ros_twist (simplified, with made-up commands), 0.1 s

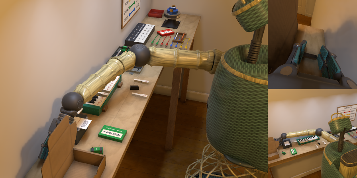R 765 539 43, 12 76 -64, 99 -15 0, 46. Camera 240 1367 973, 20 -82 -54, -97 -25 3

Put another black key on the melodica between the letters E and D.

twist: {linear: {x: -0.019, y: -0.125, z: 0.109}, angular: {x: 0.00, y: 0.00, z: 0.00}}
gripper: {position: 0.038}
